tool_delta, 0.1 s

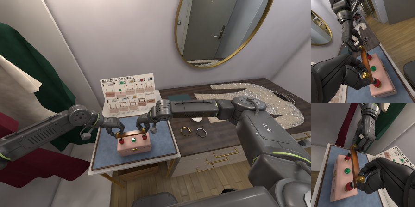R -64 486 294, -4 100 -8, -89 0 45, 15, tips 13 26 104, 20 53 105, 5 53 105, -8 34 48, -18 34 43. L -195 487 268, 3 100 -8, -90 0 -43, 15, tips 14 -26 104, 20 -53 105, 5 -54 104, -8 -34 48, -18 -35 43. Base. Camera 1538, 0 71 71, 100 0 0

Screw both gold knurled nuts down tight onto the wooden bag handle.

R500500501496501537486t501510497i499495498m500495498r500500500l500500500 L499499500497500540485t498490497i499506498m500504499r500500500l500501500 B500500500
